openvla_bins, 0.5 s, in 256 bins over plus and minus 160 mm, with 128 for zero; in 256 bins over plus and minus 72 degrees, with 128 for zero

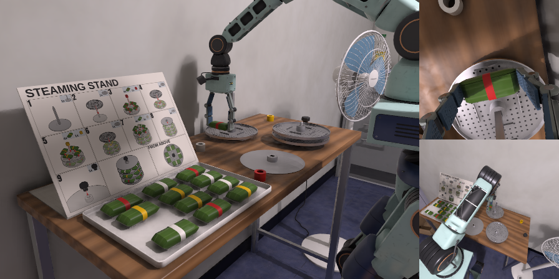R 38 -59 1194, 0 95 31, -75 -21 63, 89. Base. Camera 379, 1 -95 -31

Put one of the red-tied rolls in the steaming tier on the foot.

128 130 129 128 127 128 155 128 128 128
